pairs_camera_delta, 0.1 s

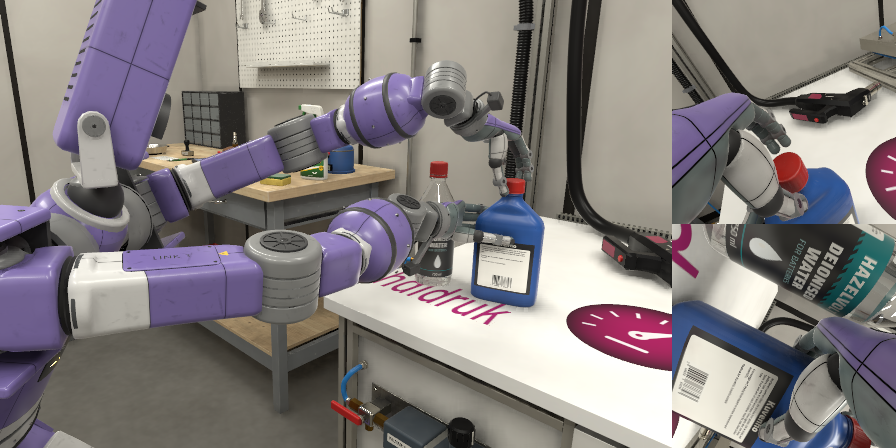R 304 19 945, 98 20 -4, 9 -26 96, 57, tips 15 8 125, 21 81 125, 4 79 125, -13 79 122. L 316 -76 912, 32 92 23, -69 39 -61, 55, tips 15 -11 124, 23 -81 125, 7 -81 125, -10 -41 66. Camera 393, 0 -96 -26

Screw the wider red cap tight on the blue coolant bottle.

R: position x=+0 y=+0 z=+1 rotation rx=+0.1 ry=+0.0 rz=+0.0 grip=-15 thumb thumb_x=+1 thumb_y=+35 thumb_z=-7 index index_x=+0 index_y=-16 index_z=-2 middle middle_x=+0 middle_y=-13 middle_z=-3 ring ring_x=+0 ring_y=-5 ring_z=-1 | L: position x=-1 y=-1 z=+1 rotation rx=+2.9 ry=-8.3 rz=-1.9 grip=-9 thumb thumb_x=+0 thumb_y=-6 thumb_z=+0 index index_x=+0 index_y=+5 index_z=+0 middle middle_x=+0 middle_y=+5 middle_z=+0 ring ring_x=+0 ring_y=+0 ring_z=+0
